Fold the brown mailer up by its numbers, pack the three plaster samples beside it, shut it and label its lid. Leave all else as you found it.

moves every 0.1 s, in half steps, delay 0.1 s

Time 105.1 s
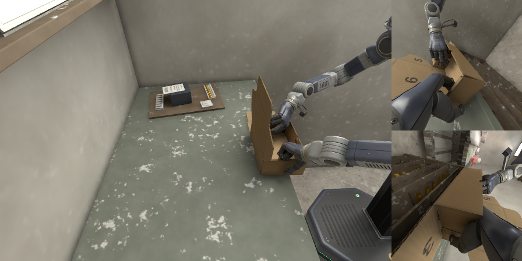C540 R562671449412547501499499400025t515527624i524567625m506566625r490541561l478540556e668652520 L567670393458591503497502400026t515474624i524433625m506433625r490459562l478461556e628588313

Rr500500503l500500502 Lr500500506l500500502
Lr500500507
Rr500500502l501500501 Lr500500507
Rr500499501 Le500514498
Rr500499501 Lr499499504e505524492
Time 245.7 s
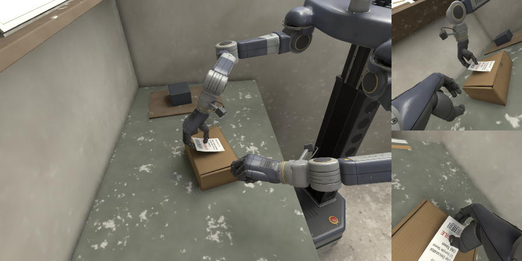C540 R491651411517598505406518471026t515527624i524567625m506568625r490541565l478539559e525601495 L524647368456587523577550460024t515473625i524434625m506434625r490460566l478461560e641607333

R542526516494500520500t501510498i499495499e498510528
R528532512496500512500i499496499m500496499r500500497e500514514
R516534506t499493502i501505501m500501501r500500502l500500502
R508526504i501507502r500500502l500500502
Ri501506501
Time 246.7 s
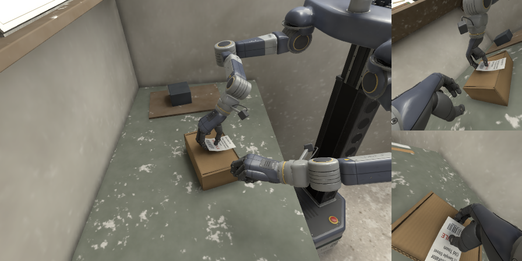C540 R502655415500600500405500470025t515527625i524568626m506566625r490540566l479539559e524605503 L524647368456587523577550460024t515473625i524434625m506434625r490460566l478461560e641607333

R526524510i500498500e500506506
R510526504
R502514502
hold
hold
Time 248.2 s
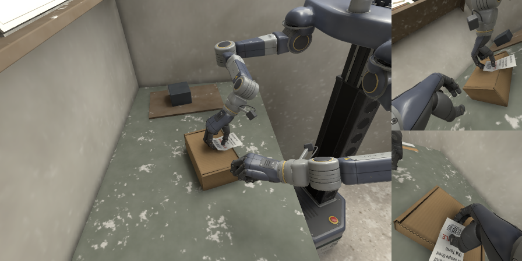C540 R508658417500600500405500470028t516526624i523568625m506568625r490540566l479539559e524606504 L524647368456587523577550460029t515475625i524431626m506431625r490460566l478461560e641607333

R500434534t499473500i500524501m500525500 Lt500524500i500476500m500476500
R503440558t499476499i500525500m500525500e499468554 Lt500526498i500475499m500475499
R503452580t499484499i500518499m500518500 Lt500520498i500482499m500481500
R503458592i500510498
R503460598e519484590 Li500497499m500496500
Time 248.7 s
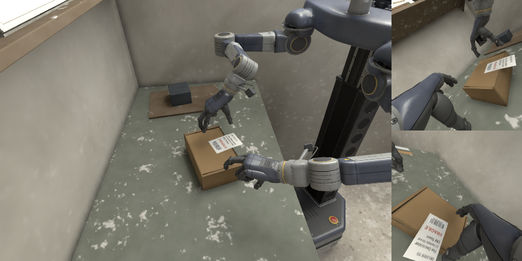C540 R508643430499600500405499470096t515489623i524603625m506605626r490540566l479539559e524599515 L524647368456587523577550460096t515510623i524395625m506396626r490460566l478461560e641607333

R505462598e525484594
R505464598e533492592
R505468592e537496586
R503478558
hold
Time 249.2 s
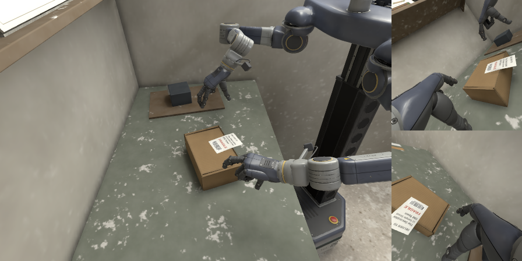C540 R509634456499600499405499470096t515488623i524606624m506606625r490540566l479539559e532596540 L524647368456587523577550460096t515512623i524397625m506394626r490460566l478461560e641607333

hold
hold
R502498500
hold
L504496504
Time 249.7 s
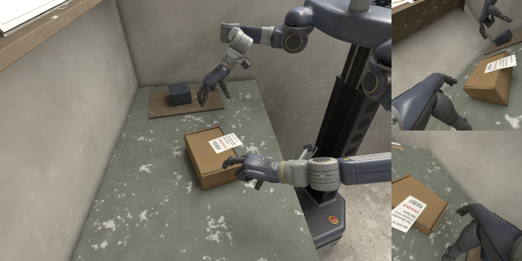C540 R509633456500600500405500470096t515488623i524606624m506606625r490540566l479539559e533596543 L523647368456587523577550460096t515512623i524397625m506394626r490460566l478461560e641607333

hold
hold
hold
R494506490500484500500t500512502i500492501m500492500 L524500530500486508500t500492501i500507500m500508499
R484514478500468502500t500515502i500488501m500488500 L547500561500472518500t500488501i500511500m500512499
R482516474502462502500t500513501i500487500m500488500 L559498577500468522500t500485501i500511500m500512500
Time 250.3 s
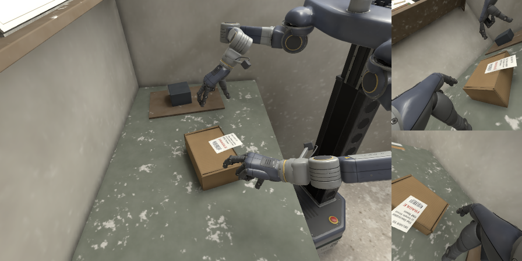C540 R508634455500600500406500466096t515490623i523603625m506604625r490540566l479539559e533597543 L525647370453586521577551463096t515510624i524398626m506396625r490460566l478461560e643606333

R482516474502462502500i500489500m500488500 L557498579502468522500t500487500i500510499m500513500
R482518472500462502500i500488500m500488500e500514498 L551500577502466520500t500487500i500511500m500513500
R480518472500462502500t500503498i500488500m500488500 L545504575502466520500t500487500i500512500m500512500
R480516472500462504500t500510500i500488500m500488500 L537510576502466520500t500488500i500511500m500512500e440590501
R482516470500462504500t500512500i500488500m500488500 L529514578500468520500t500493500i500504500m500503500r500500499l501500499e428636515
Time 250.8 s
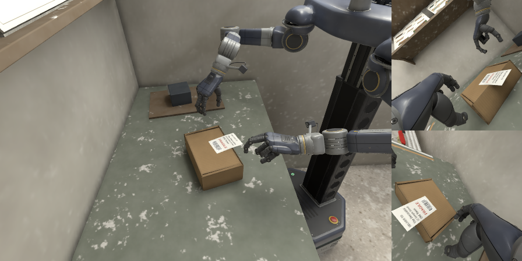C540 R502639448498600501424499435063t515505624i523582625m506583626r490540566l479539559e533601542 L539647391433574505573567487055t515488624i523418625m506418625r490460566l478461560e643597333

R482514472500462502500t500511500i500488500m500488500 L517518578500470518500t500501500i500502500m500502500r500501500l501500500e420660541
R482516474500462502500t500510500i500495500m500495500 L505522580500470516500t500494500i500509500m500508500r500500501e421668569
R482516474500462502500t500510500i500495500m500494500 L497526578500472516500t500490500i500512500m500512500r500500501
R482516472502462504500t500500499i500499500m500498500 L493528576500476514500t500489500i500507500m500511500
R482516472502460504500t500503499i500495499m500495499r500500499l500500499 L491528574500476514500t500496500i500505500m500505500
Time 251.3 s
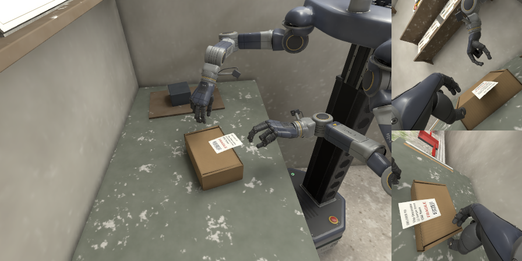C540 R497643439496600501452499412032t515522625i523568625m506569626r490540566l479539559e531606537 L541652411423562485562578507032t515478624i524431625m506430625r490460566l479461560e623638346

R484516472500460502500t500503500i500499500m500498500r499500500l501500500 L491526572502476514500t500497500m500502500
R484516472500462502500m500499500 L489530566502480512500t501487496i499508498m500506498r500500498l500500499
R484520472502464504500t500504500l500500501e487508456 L487532556500486510500t500498500i500501500m500501500r500500499l499500500
R486532478502470504500i500499500m500499500e492510464 L492520532500492506500t500493498i500503499m500503499r500500499l500500499
R490544484500478502500t500506499i500497499m500497499r500500498l500500499 Lt499505502i501497501m500498501r500500501l500500501
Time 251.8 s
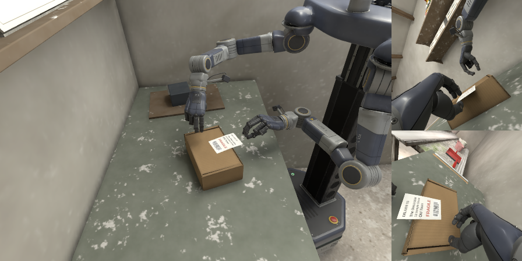C540 R491649432494600500487499401025t515526624i523566625m506566625r490540566l479539559e528610526 L538660429421554470550584518012t516466623i523439625m506438624r490460565l479461559e620662376

R496546490500488500500t500501500i500501500m500501500r501500500l501500500 Lm500498501
R500538496i500501500
R502522500r500500501 Lt500502500
R502506502500500502500
Ri500502501
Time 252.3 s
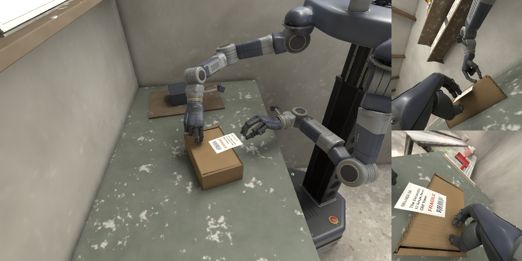C540 R489658429493600499497499400022t515528624i523565625m506566625r490540566l479539560e528615522 L538661430421553470549585519019t515470625i524436625m506436625r490460566l478461560e620663378

L500500500
Rt499499501
Ri501502501
L500500498
Ri501503501 L500502498
Rt499498500
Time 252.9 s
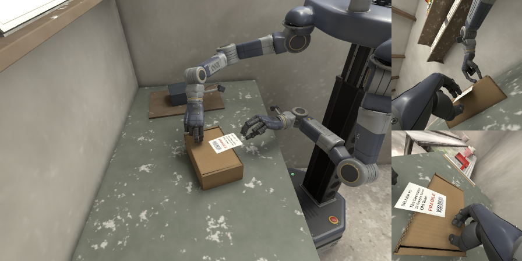C540 R489658429493600499497499400022t516529625i524565625m506566625r490540566l479539560e528615523 L537661430421553470549585519020t515471624i524436625m506436625r490460566l478461560e620663378

hold
hold
Rt499498500 L482498492t500498500i500501500m500501500
Ri500504500 L462498484t501493499i499504499m500503499r500500499l501500499
L456498481t500498500i500501500m500501500r500500499
L460498482t501493498i499504499m500504499r500500499l500500499
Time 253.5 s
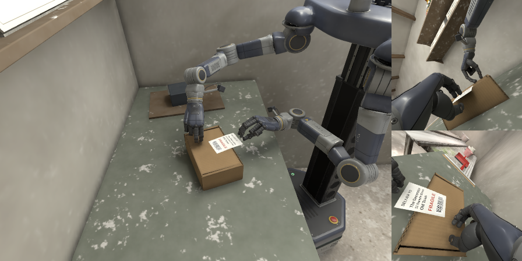C540 R489658429493600499497499400024t515527624i524565625m506566625r490540566l479539560e528615523 L533661429421553469549585519016t515468624i524438625m506437625r490460566l479461560e620663378

L476498490t500500501i500501500m500502500r500500501l500500501
Ri500503501 L492498496t500497499r499500500l500499500
Lt499502501r500500501l500500501
L502500500t500497499i500502500m500502500r500500499l500500499
Lt500500501r501500500l501500500
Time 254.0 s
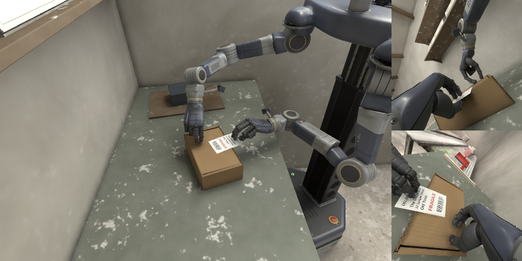C540 R489658429493600500497499400024t515527624i524566625m506566625r490540566l479539560e528615522 L527661426421553470549585519009t515464623i523440625m506440625r490460566l479461559e619663378

Lt500497501i500504501m500504501r500499500
Rt500499501 Lm500504501r500500501
Lt500496500i500505500m500505500
Lt500494499i500507499m500506499
Ri501503501 Li500504498m500503498r500500499
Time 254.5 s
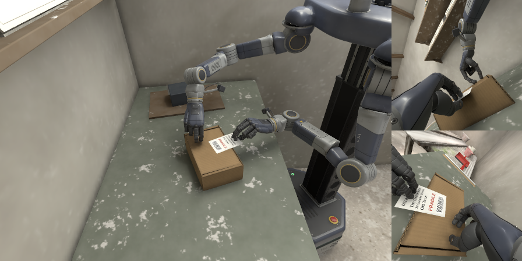C540 R489658429493600499497499400024t515528625i523566625m506566625r490540566l479539560e528615523 L527661426421553470549585519004t515463625i524444626m506444626r490460566l479461559e619663378

Rt501499500 Lt501488496i499506498m499506497r500500497l500500498
Lt502482493i498508496m499509495
Ri501502501 Li498509496r500500497l500500497
L500500498t502486494r500500497
Ri500502501 L498490498502502498500m499510495r500500497l501500498
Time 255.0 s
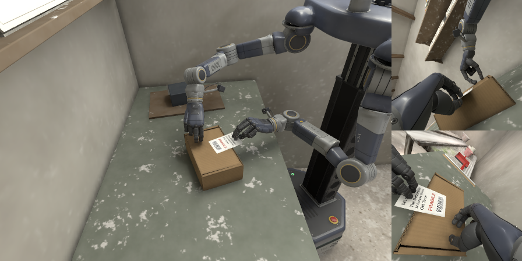C540 R489658429493600499497499400024t515528625i524566625m506566625r490540566l479539560e528615522 L527660426420552470549585519000t515458624i524445625m506444626r490460563l479461557e619663378

L496478496502504500500r500500497l501499498
L494468496500504500500i497509497r500500497l500500498
L494466496500504502500l500500498
L490464494500506502500r499499497l500500498
L486464492500506502500
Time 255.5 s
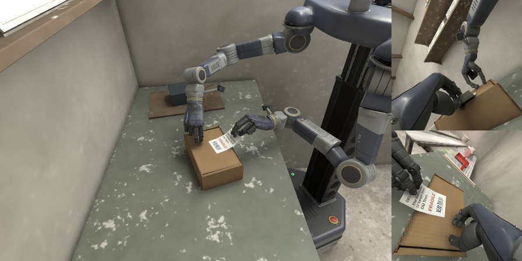C540 R489658429493600499497499400024t515527625i524565626m506566625r490540566l479539560e528615523 L526655426419552472549585518000t515457623i523446625m505447625r491460559l479460554e618662376

Rt500501500 L482464490500504502500
L480466490500504502500i498509496m500507496r500499499l500499499
Ri500503500 L478468490500504502500
Rt500501499 L478468488500504502500
L480466490500504502500r500499499l500499499
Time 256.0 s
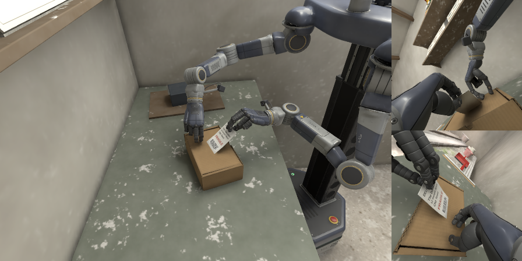C540 R489658429493600499497499400024t515527625i524566626m506566625r490540566l479539560e528615523 L521646423418551475549586516000t515457623i523447625m506447625r490459557l479459552e616661374

R502502502 L484464490
R498482512 L486464492500502502500
R492458524 L482464492500502502500
R481442544t500499501i500499500e498470522 L474474486500502502500
R471440562i500498500e500468528 L466486480t501489496r499499500
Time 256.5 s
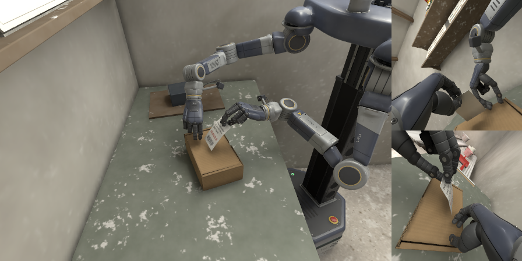C540 R488654432493600500497500400024t515528624i524568626m506566625r490540566l479539560e528614524 L515636421416550478548586515000t515457623i523447625m506447625r490458556l478458551e611659373

R467442570e502472528 L462492476
R467448564e504476524 L462494478
R480468540 L478496486
R494488514
L504498498
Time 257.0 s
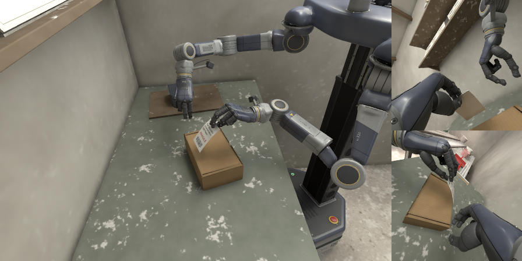C540 R480641447493600500497499400024t515527625i524566626m506566625r490540566l479539560e529607531 L505634416416550478548587514000t515457623i523447625m506447625r489457556l478458551e607655370

R504498498
hold
hold
hold
R504500498 L502500500
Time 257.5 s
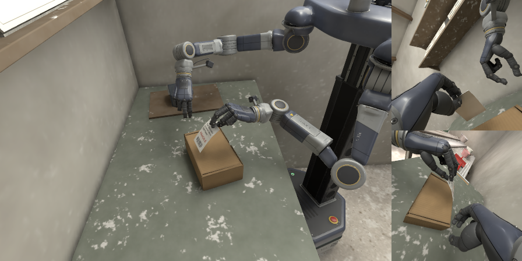C540 R480640447493600500497500400024t515527625i524566626m506566625r490540566l479539560e529607531 L505633416416550478548587515000t515457623i523447625m506447625r489457556l478458551e607655370

hold
hold
hold
L502518502
L502536502
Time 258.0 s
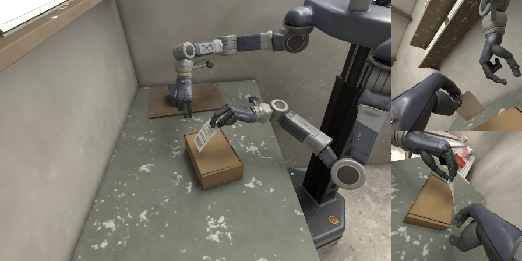C540 R480641447493600500497500400024t515527625i524566626m506566625r490540566l479539560e529607531 L505634416416550478548587514000t515457623i523447625m506447625r489457556l478458551e607655370

L504542500
L506540500
L512538502e516508500
R504500494 L518536504
R516510460 L522536506
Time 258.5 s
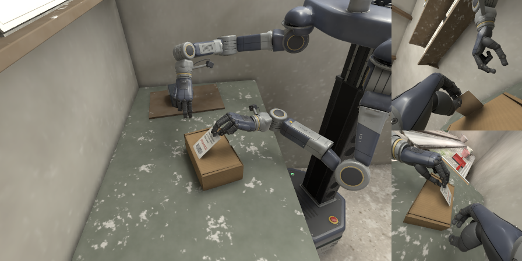C540 R480641447493600500497500400024t515527625i524566626m506566625r490540566l479539560e529607531 L507645416416550478548587514000t515457623i523447625m506447625r489457556l478458551e612658371

R529520422e487504456 L522536506
R535526404e485504444 L520536504
R535526404e485504436 L518536502
R535526406e489508434 L512522502
R533528410e493506436 L506506500
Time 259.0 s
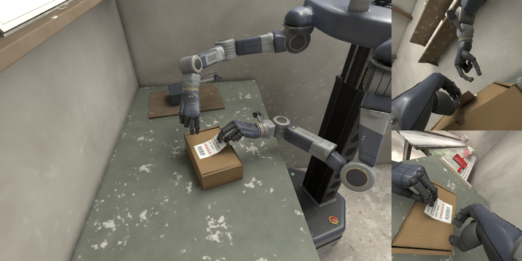C540 R487647425493600500497500400024t515527625i524566626m506566625r490540566l479539560e526608520 L511655418416550478548587515000t515457623i523447625m506447625r489457556l478458551e618660372

R529536434
R526542460
R520542482
R514534492
R508520498
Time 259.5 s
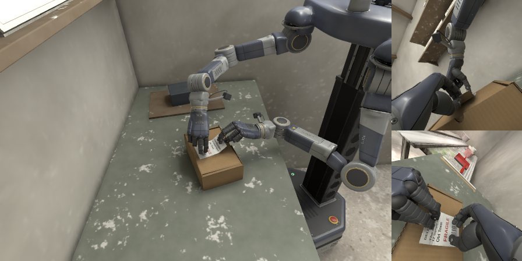C540 R494657412493600500497500400024t515527625i524566626m506566625r490540566l479539560e526612509 L512655418416550478548587515000t515457623i523447625m506447625r489457556l478458551e618660372

Lt500490496
R504510500t501501499
Rt501502499
L500498500t500492497i499507497m500505497
L498492500t500497499i500502499m500501499
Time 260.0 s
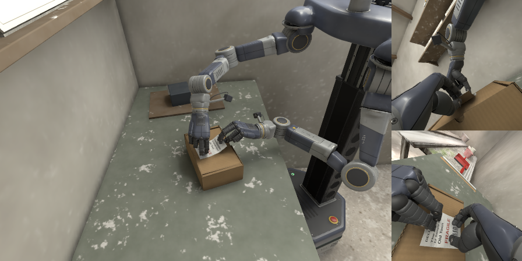C540 R494658412492600499497499400023t515527624i523564625m506566625r490540566l479539560e526613509 L512655418416550478548587515000t514458623i523447625m506447624r489457556l478458551e618660372

Ri501503501 L496488498t500501500i500499500m500499500
Ri501504501 L494486498t500502500i500498500m500498500
L492486498t500501500i500499500m500499500
Rt500501501i501505501 L496490498t500502500i500498500m500498500
Lt500507500i500493500m500493500r500501501l500501501
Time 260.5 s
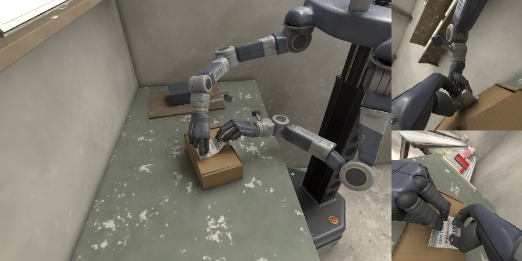C540 R494658412493600499497499400022t515528624i523564625m506566625r490540566l479539560e526613509 L510652417416550478548587515000t514460623i523445625m506445624r489457556l478458551e617660372

Lt501519501i500485501m500484501r500501504
Ri501504501 Lt501522501i500486501l501502505
Lt501520500i500491500r500501507l501501503
Rt501499500 Lt501513499m500497500l501501505
Lr500501504l500501504
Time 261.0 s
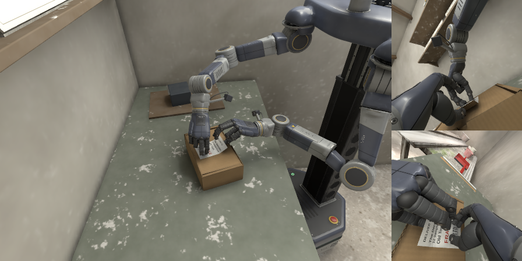C540 R494658412493600500497499400022t515529625i524566625m506566625r490540566l479539560e526613509 L510652417416550478548587515040t515484624i523430625m506429626r490459562l478460555e617660372

L504498502t501502500i500499500l500501504
L512496504t501499500r500500502
Rt501499500 L522496506t501497501
Ri500504501 L530494510t500496500
L534492512t500495500
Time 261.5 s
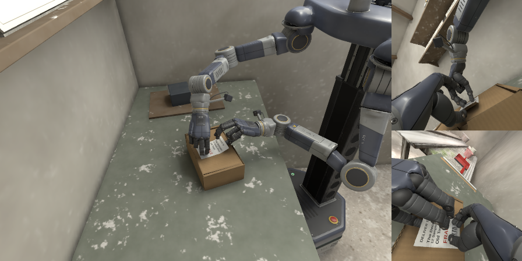C540 R495658411493600500497499400024t517527625i524566625m506566625r490540566l479539560e526613509 L512652417416550478548587515042t516485624i523429625m506429625r490460566l478461560e618660372

Rt498500500 L540488514t500495500
Rt497500500 L546482515t500502500i500493500m500493500
L546458515t500510499i500487500m500487500
Rt496500500 L542438506t500502500i500496500m500496500
L542446482502502494500t500507500i500493500m500492500
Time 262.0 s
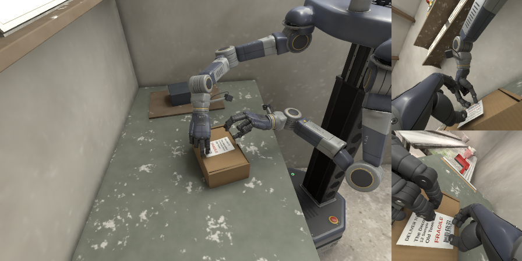C540 R495658411493600499497499400024t516528624i524566625m506566625r490540566l479539560e526613509 L522645421416549478547587514054t515488624i523419625m506419626r490459566l478461560e622661372

R498508504i500503501 L547466455502504492500t500512500i500487500m500487500
R504494504 L553484435502504490500t500520500i500478500m500478500
R512480506i499502501 L555498423502504488500t500519499i500480499m500480500
R530478510t501500500i499500500e498486520 L557502421500506488500
R544488515i500497499e500492528 L559502423500506488500
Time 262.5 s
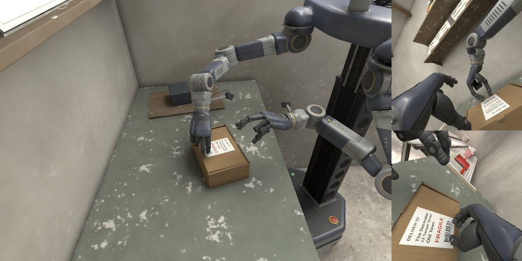C540 R496655412493600500497500400025t514528624i523569626m506566625r490540566l479539560e526612510 L536640406420557482555582514096t515509624i523396625m506396626r490459566l478461560e632650356

R548502517e502500526 L559502423502504488500
R542512516 L553502427502504488500
R526520510i500499500 L533502456502502492500
R510524504 L512502486500500496500
R502516502
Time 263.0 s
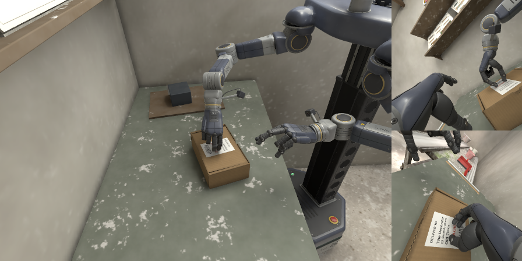C540 R506658415492600500497500400023t515528624i524566625m506566625r490540566l479539560e526613516 L548641389425564486563577513096t515512623i523396625m506394626r490459566l478461560e657624341

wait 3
Ri500501500
hold
hold
Rt501500500i501501501
hold
hold
Ri500502501
hold
hold
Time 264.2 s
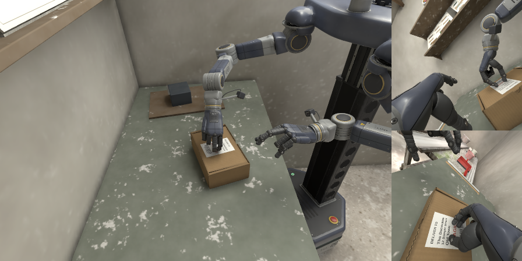C540 R506658415493600499497499400023t515528624i524565625m506566625r490540566l479539560e527613516 L548641389425564486563577512096t515512623i523396625m506394626r490459566l478461560e656624341

hold
Ri500503500
hold
hold
hold
hold
Rt501500501i501503501
hold
hold
Rt500499500
Rt500498500i500502501
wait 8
Ri501504501
hold
Rt500498500
hold
Rt500498501
Ri500504501
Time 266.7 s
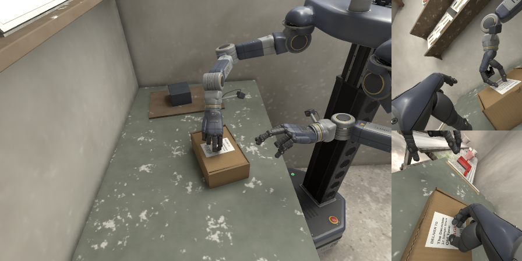C540 R506658415493600499497499400023t515528625i524565625m506566625r490540566l479539560e527613516 L548641389425564486563577512096t515512623i523396625m506394626r490459566l478461560e656624341

hold
Ri500504501
Rt500498500
hold
hold
Rt500498500
hold
Ri501505501
hold
hold
Rt500498501
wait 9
Rt500497500
hold
hold
Ri501505502
hold
hold
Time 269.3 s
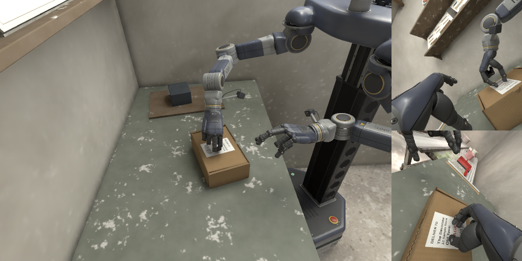C540 R506658415493600499497499400024t515527624i524565625m506566625r490540566l479539560e527613516 L548641389425564486563577512096t515512623i523396625m506394626r490459566l478461560e656624341

Rt500501500i501506501
Rt500502500
hold
Rt500502500
Ri500506501
hold
Rt500502500i500505501
hold
hold
Ri501505501
hold
hold
Rt500502499
Ri501504501
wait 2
Rt500499501
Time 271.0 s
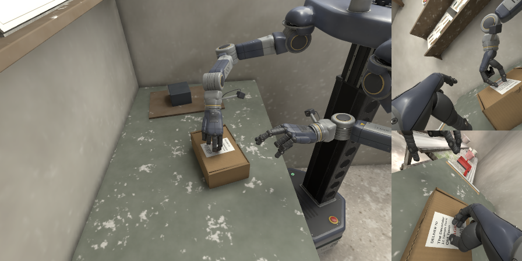C540 R506658415493600499497499400022t515529624i524565625m506566625r490540566l479539560e527614516 L548641389425564486563577512096t515512623i523396625m506394626r490459566l478461560e656624341

hold
hold
Rt500498500i500505501
hold
Rt500497500
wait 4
Ri501506501
hold
hold
hold
Rt500497501
hold
hold
hold
Ri501505502
hold
hold
hold
Ri501506501
hold
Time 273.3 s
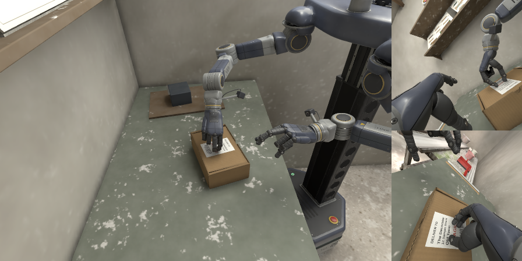C540 R506658415493600499497499400024t515527625i524565626m506566625r490540566l479539560e527613516 L548641389425564486563577512096t515512623i523396625m506394626r490459566l478461560e656624341

R500500502
R502482502
R514476504t501500500
R532484510500502500500t500502500i499497500
R544494513i499495499e502494520
R548498513500502500500
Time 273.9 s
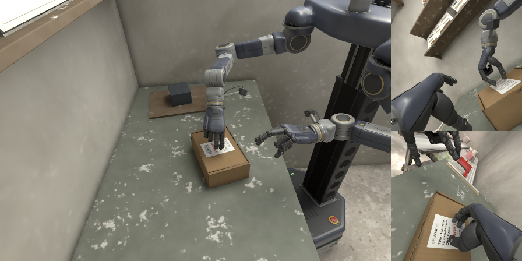C540 R509655416493600500497500400027t515526625i524570627m506566625r490540566l479539560e527612518 L548641389425564486563576512096t515512623i523396625m506394626r490459566l478461560e656624341

R536504510
R516514506
R504520502
R502522502
R502516502
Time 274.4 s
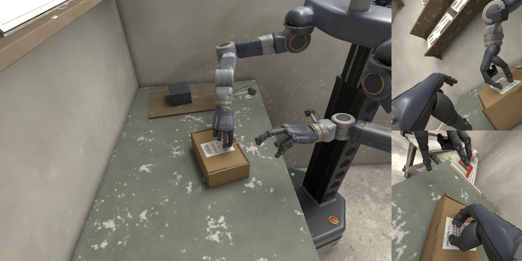C540 R516657418493600500496500400024t515528625i524566626m506566625r490540566l479539560e527613521 L548641389425564486563576512096t515512623i523396625m506394626r490459566l478461560e656624341

R502510504
hold
Rt500500499
hold
Rt501500499
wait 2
